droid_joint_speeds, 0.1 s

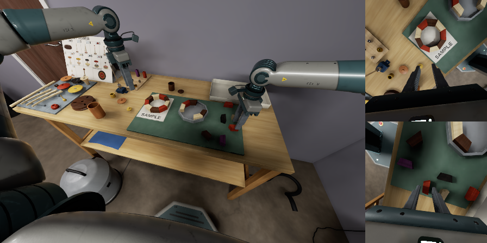R joints 104 36 -107 110 -83 78 -28, 566 -165 61, 0 0 -100, 99 15 0, 39. L joints 119 54 -114 94 -73 89 -3, 610 389 174, -1 0 -100, -65 -76 1, 39. Torso joints 647. Camera 132 16 519, 64 14 -75, 21 -98 0

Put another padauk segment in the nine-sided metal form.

[0.00, 0.01, 0.00, 0.01, 0.00, 0.00, 0.00, 0.70, 0.00, 0.00, 0.00, 0.01, 0.00, 0.00, 0.01, 0.70, 0.000]
